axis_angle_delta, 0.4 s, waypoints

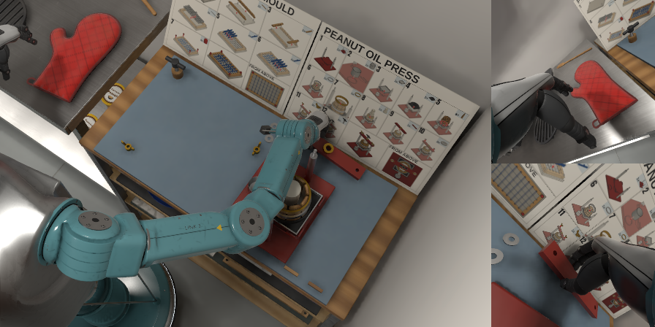R 579 -479 55, -2 -16 -99, 99 -17 0, 30, tips 16 24 124, 24 69 125, 6 69 125. L 416 281 192, 0 0 -100, -100 0 0, 96, tips 15 12 123, 21 -106 124, 4 -106 125. Base. Camera -57 -578 1387, 34 16 -92, 42 -91 -1

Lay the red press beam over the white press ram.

right position: 0.0 1.8 0.2; rotation: -0.03 -0.01 -1.00 10.7; gripper: 1.5; thumb: 0.3 3.0 -1.0; index: -0.2 -1.7 -0.5; middle: 0.0 -1.3 -0.5
left position: 0.0 0.0 0.0; thumb: 0.0 0.0 0.0; middle: 0.0 0.0 0.0
base: 0.0 0.0 0.0
